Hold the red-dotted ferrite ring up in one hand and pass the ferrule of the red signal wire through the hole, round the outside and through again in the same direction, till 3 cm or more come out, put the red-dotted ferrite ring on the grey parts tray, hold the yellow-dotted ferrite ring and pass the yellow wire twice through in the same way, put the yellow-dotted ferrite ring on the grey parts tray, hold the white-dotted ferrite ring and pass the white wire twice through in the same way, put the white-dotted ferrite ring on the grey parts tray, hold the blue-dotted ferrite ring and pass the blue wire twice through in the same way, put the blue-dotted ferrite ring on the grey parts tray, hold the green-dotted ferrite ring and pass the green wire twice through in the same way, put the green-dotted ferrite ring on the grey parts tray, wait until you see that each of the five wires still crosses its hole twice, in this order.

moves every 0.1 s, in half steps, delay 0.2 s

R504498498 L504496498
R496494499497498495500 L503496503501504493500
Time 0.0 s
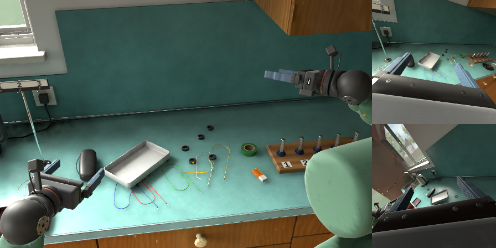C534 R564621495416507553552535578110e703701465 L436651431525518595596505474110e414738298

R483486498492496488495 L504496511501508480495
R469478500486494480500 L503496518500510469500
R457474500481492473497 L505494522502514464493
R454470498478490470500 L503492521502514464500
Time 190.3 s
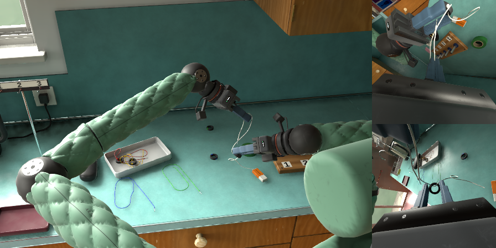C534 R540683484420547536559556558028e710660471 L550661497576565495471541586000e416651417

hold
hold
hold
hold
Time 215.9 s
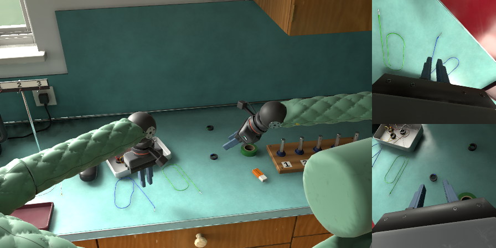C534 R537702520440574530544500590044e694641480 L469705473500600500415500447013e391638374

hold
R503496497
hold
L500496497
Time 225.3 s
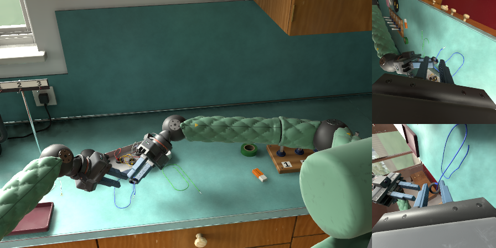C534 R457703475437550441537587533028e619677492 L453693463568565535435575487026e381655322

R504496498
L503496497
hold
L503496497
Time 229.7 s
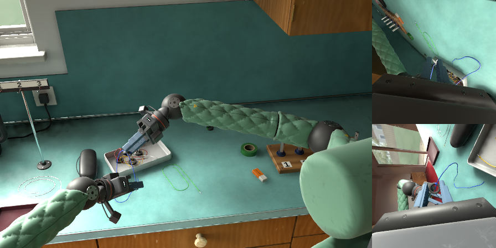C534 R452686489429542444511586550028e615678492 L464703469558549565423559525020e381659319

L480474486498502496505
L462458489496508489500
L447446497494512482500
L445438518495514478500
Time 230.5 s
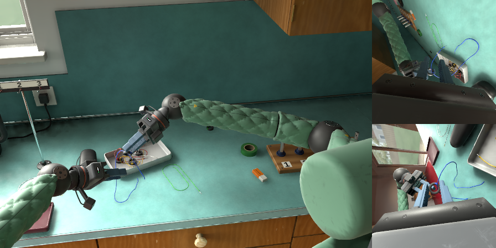C534 R452686489429542444511586550028e615678492 L451690471571541556436571529025e381659317

hold
L504496495
R504496498
hold
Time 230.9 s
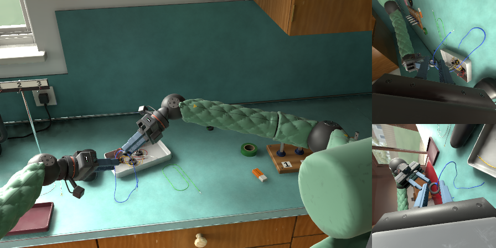C534 R452686489429542444511586551028e615678492 L447686475577537552443576530025e381658321

hold
R501498498 L503498500
R501498498 L502498501
R501498498
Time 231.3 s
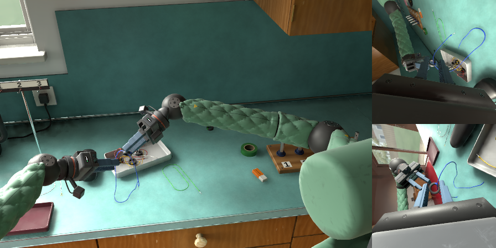C534 R452686489428542444511586551028e615678492 L447686475577537552443576530025e381658321

R501498498
L504496498
hold
hold
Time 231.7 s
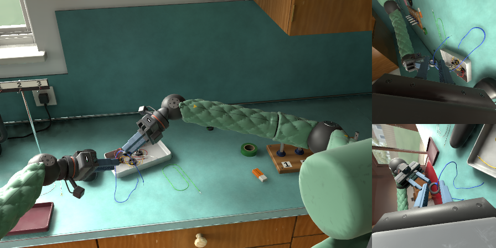C534 R452686489429542444511586551028e615678492 L447686475577537552443576530025e381658322

hold
hold
hold
hold
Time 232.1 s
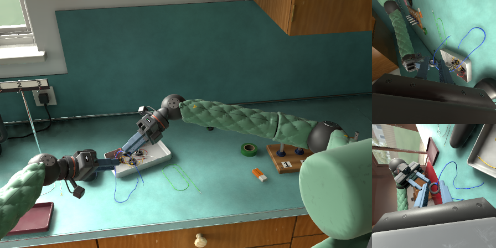C534 R452686489428542444511586551028e615678492 L447686475577537552443576530025e381658322

hold
hold
hold
hold
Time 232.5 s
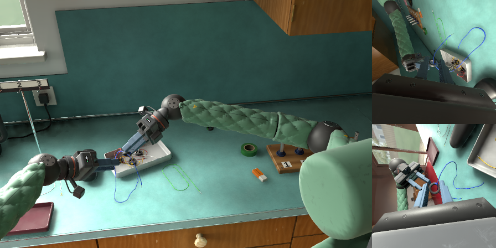C534 R452686489428542444511586551028e615678492 L447686475577537552443576530025e381658322

L510502503510494503500
L518508510519488506500
L524510515525484508500
L524510518528482508500
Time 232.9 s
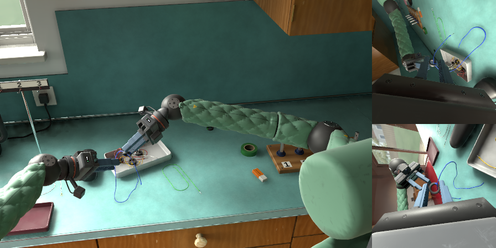C534 R452686489428542444511586551028e615678492 L447686475576537553442576530025e381659321

L527510518529482509500
L527512518529484509500
L530512526525486508500
L532510533519488506500
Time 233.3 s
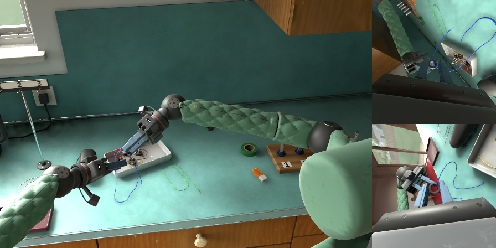C534 R452686489428542444511586551028e615678492 L452690479567529569434565537025e381661320

L531508532
L526506525
L515498513
L507496504
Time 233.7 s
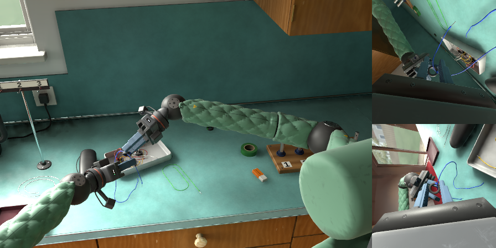C534 R452687489429542444511586551028e615678492 L458693485560521577428557540025e381664325

hold
L504496498502500501475
hold
hold
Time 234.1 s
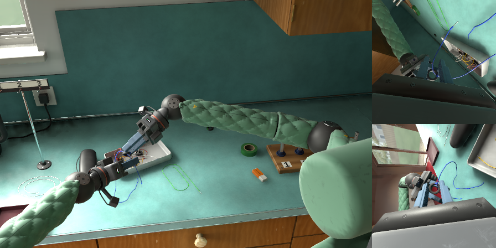C534 R452686489428542444511586551028e615678492 L459693487560521577428558540025e381664327

hold
hold
hold
L503496497498500499500
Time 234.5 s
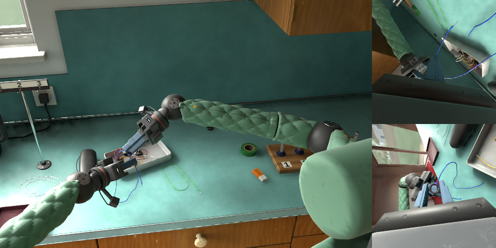C534 R452687489428542444511586551028e615678492 L459693487560521577428557540000e381665328

R505496504 L501498490494502498500
R507496511 L498502480487506497500
R510496519 L498506469481512494500
R510496522 L497510463477514493500
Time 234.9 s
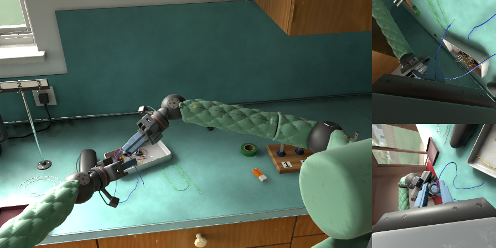C534 R452686489429542444511586551028e615678492 L459693487561522577429558540000e381664327

R510496525 L496514462477514493500
R510496525 L494516461478514495500
R513496525 L494520458481512494500
R515494523 L494524458485510495500
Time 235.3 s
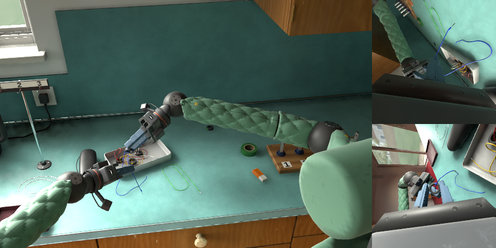C534 R454686494428542444511586551028e615678492 L458696480568530567435567536000e381663324

R517494523 L491530458487508497500
R519494521 L490532460489506498500
R519496521 L485534459491506498500
R521494518 L483532464494506498500
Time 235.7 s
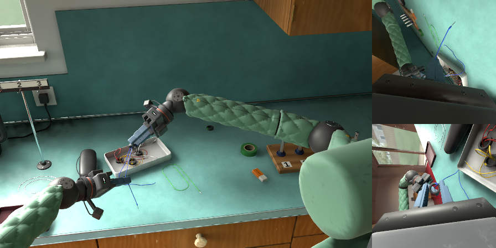C534 R456686499429542444511586551028e616678492 L456701472573534559440573533000e381662319

R530494505506500502500 L476528479497506497500
R539494489509500505500 L467522498500506497500
R544494470512498508500 L459510520505506497500
R545494457513498506500e543500502 L456498536508504497500
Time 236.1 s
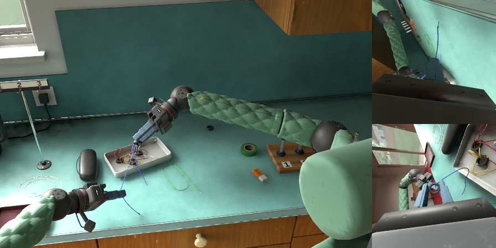C534 R460686503428543445511585552028e619678492 L452709465576535554443576531000e381663315

R544492448513498506500 L457478544507502501500
R541492446512498505500 L461458548
R535496443510498506500 L468436549502498504500
R527494444512498508500 L477418549498496506500
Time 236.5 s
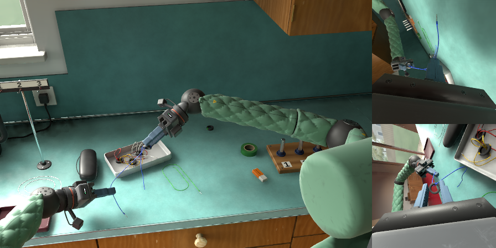C534 R469685495427544448507580559028e631677493 L443709472579532553445575536000e381665319

R519494448512498508500 L488404545492494509500
R508492451512498505500 L502398541487492510500e498470551
R498494456512498505500 L515396534484492510500
R490494462513498506500 L523398525481492510500
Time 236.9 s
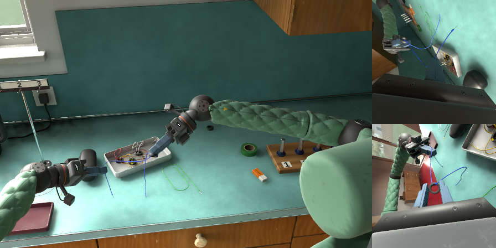C534 R474685484425545451502575566028e639677493 L437694482576536554441574534000e381663326

R485496469512498508500 L531406519478494513500
R480494475512498508500 L536418513480494514500
R477496480510498506500 L539430507480492514500
R476494485513500506500 L540440500481492513500
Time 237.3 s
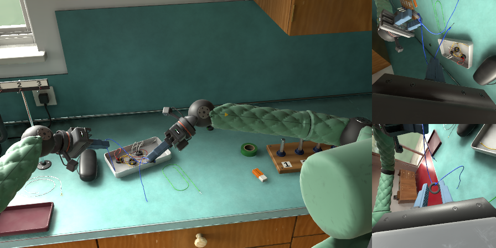C534 R472684477424546454499569572028e639676493 L441675488570549552434573521000e381655334

R478494486513500506500 L537448497484494513500e506466545
R479492487513498506500 L538454496485494514500
R481494489513498506500 L535466496487492515500
R485494490510500506500 L533478499490492515500
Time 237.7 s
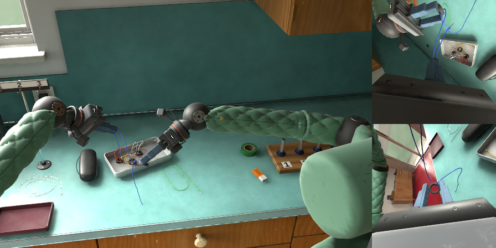C534 R466684473422547458495563578028e635674493 L448663489563561548427568508000e382648341

R492496491507500504500 L538486501491490516500
R500496494 L544492501494488519500
R504496495 L538500498504488520500
R504496495 L525502495516490521500
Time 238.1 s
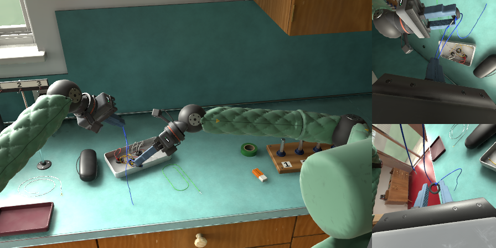C534 R463683472421547460492557582028e632673494 L453658489554570546421561500000e383642347

R502496494 L512506492526492519500
L505504491525494516500e495504478
R503496497 L502504491519496511500
L504500495515498507500
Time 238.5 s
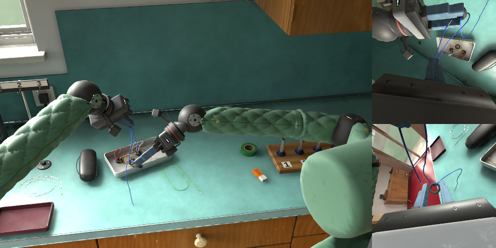C534 R463683471421547460492556582028e632672494 L460659488538573556412548497000e383641346

L504500498
hold
hold
hold
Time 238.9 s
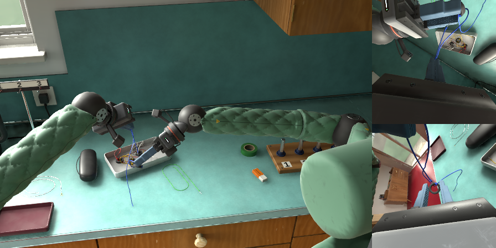C534 R463683471421547461492556582028e632672494 L460660487533569565410543500000e382641342

hold
hold
R503496497 L503496497
R504494495
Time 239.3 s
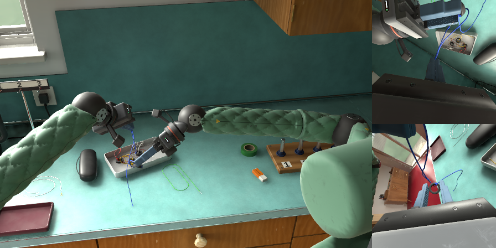C534 R463683471421547460492556582028e632672494 L460660487533569565410543500000e382641342

hold
hold
L504496498
hold
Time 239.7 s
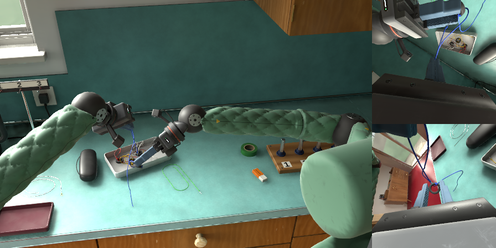C534 R463683470421547461492556582028e632672494 L460660487533569565410543500000e382641342

hold
hold
L505502488
L507508480
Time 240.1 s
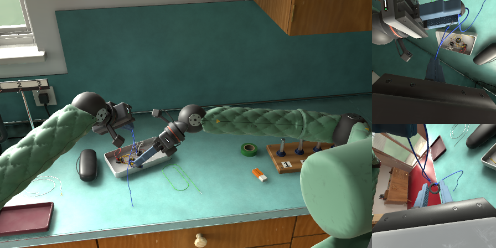C534 R463683470421547460492556582028e632672494 L460660487533569565410543500000e382641342

L508514478
L507518482
L506522484
L503522484
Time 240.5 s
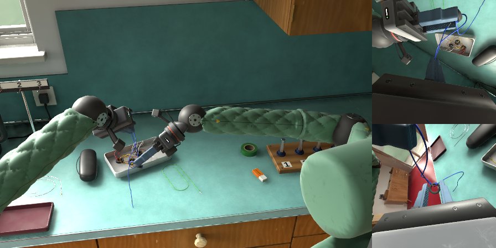C534 R463683470421547460492556582028e632672494 L460662484533569565410543500000e382642339

L500524484503496497500
L499528483507492492500
L500534482509490489500
L502538483509490489500
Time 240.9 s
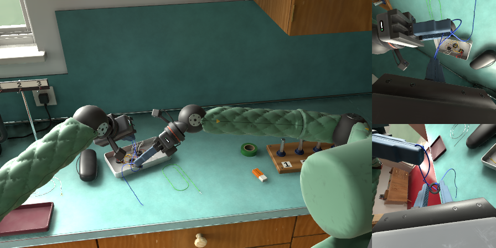C534 R463683471421547460492556582028e632672494 L461667482533568566410544499000e381644336

L505538485509490489500
L507536485510488488500
L509530484508490488500
L509524484506490490500
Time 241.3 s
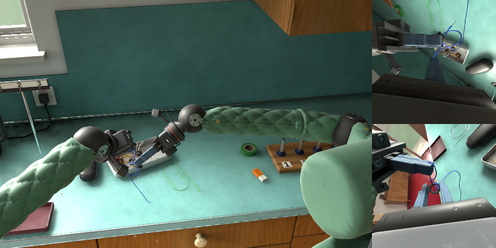C534 R463683470421547461492556582028e632672494 L460675479533561572414551496000e381649329

L508512491
hold
hold
R503498500
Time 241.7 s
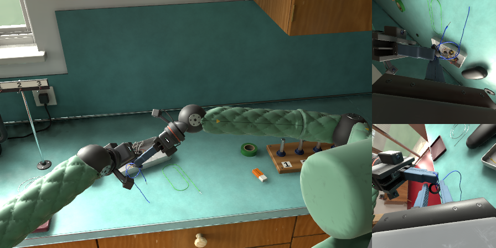C534 R463683470421547461492556582028e632672494 L461681476532556577418557493000e381652324

hold
hold
hold
hold
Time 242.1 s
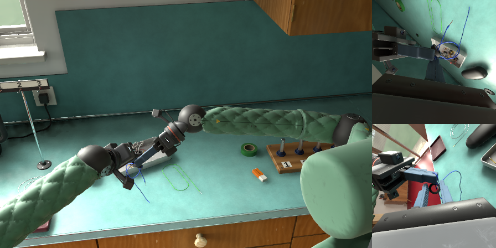C534 R463683471421547460492556582028e632672494 L461681476532556577418557493000e381652324

hold
hold
hold
L504496498502500501510
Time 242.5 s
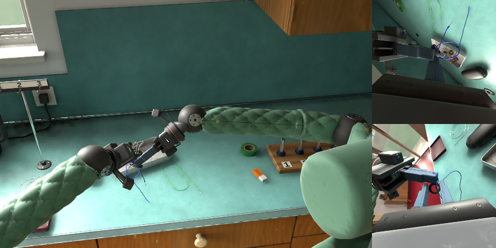C534 R463683471421547460492556582028e632672494 L461681476532556577418557493000e381652324

hold
L504498498500500500500
hold
L503496497
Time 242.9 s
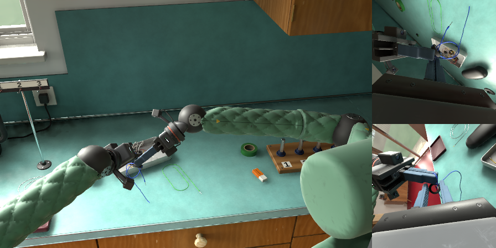C534 R463683471421547460492556582028e632672494 L461681476532555577418557493010e381652324

L498488490
L493480478
L489470464
L488466453502502501506
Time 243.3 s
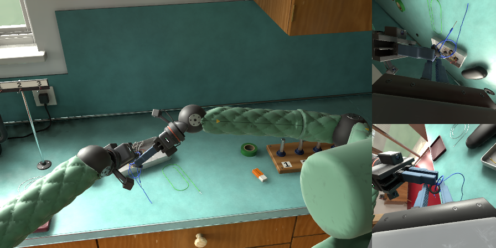C534 R463683471421547460492556582028e632672494 L461680475532556577418557493010e381652324

L498482443501506508500
L512506437498510517513
L525526440497514521500
L530534447497516521503
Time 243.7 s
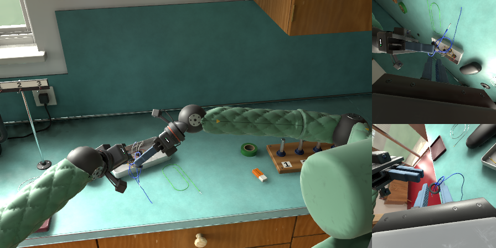C534 R463683470421547461492556582028e632672494 L458675467532556577417555495016e381652313

L525530461497514519500
L519522472498510514500
L512512484
hold
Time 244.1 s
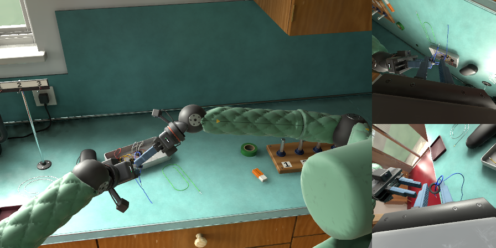C534 R463683471421547460492556582028e632672494 L463682456531561573410543502026e382653308

L503496497
hold
hold
hold
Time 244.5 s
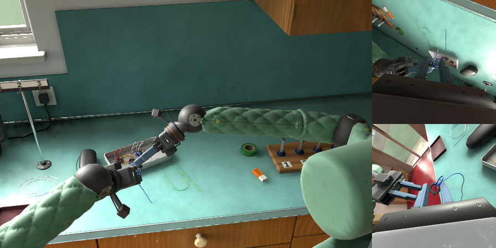C534 R463683471421547460492556582028e632672494 L464684454531563572408540504026e382653307

hold
L502510510503504505500
L505522522507506511497e498498530
L507534535507506511500e495500546
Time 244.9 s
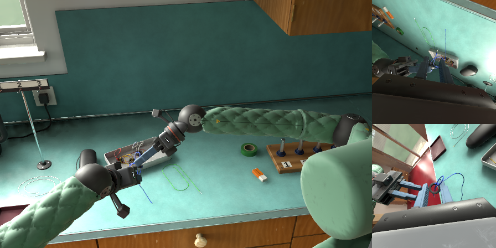C534 R463683471421547460492556582028e632672494 L464683454531563572408540504026e382653307

L512534542506504508500e494500556
L514534539505502504500
L514522530
L511512515
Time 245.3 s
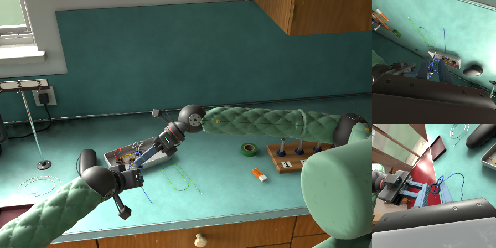C534 R463683471421547461492556582028e632672494 L465690460529562573406534510023e381653314

hold
L503496497
R503496497 L501496498500500500477
hold
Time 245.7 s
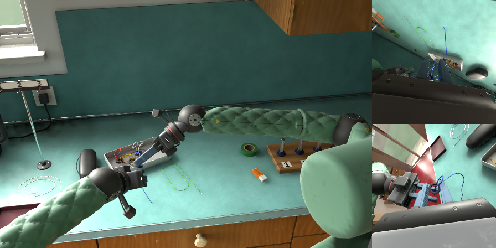C534 R463683471421547460492556582028e632672494 L467694465529561574406533510023e381653319

hold
hold
hold
hold
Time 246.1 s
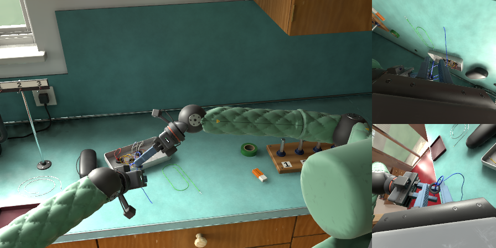C534 R463683471421547461492556582028e632672494 L466694465530561574406533510023e381653319

R503494500 L504498495
R499488510 L509502489494500498500
R496482517 L514506483490498494500
R492476525 L517508480485496493500
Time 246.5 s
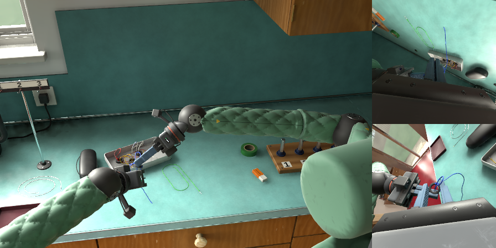C534 R463683471421547461492556582028e632672494 L467694465529561574406533510002e381653319

R492474525 L518508479484496491500
R493474526 L518508479485496490500
R496476523 L517508480487496491500
R498484514 L512504486
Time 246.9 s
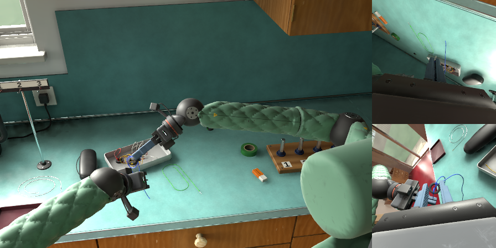C534 R461679475421547460492556582028e630671494 L469696461531566568408539505002e381653320

L507500492
hold
hold
hold
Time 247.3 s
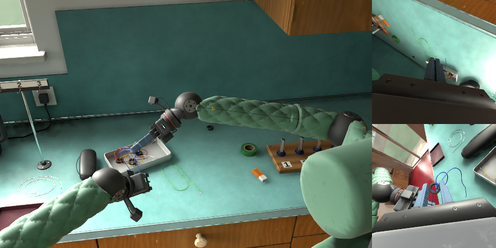C534 R460676479421547460492556582028e629670494 L471697458533569565409542501002e381653320

hold
hold
hold
hold
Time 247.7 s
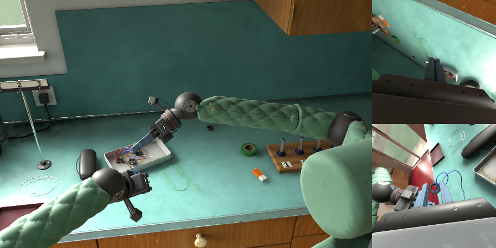C534 R460677479421547461492556582028e629670494 L471697458533569565409542501002e381653320

hold
hold
hold
hold
